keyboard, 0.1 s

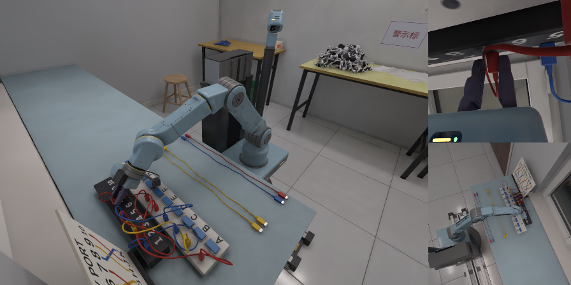R -285 500 366, -50 70 -51, 72 1 -69, 19. Base. Camera 555, 1 60 80, 100 -2 0

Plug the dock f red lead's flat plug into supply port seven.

> d1 r1 w1 z11
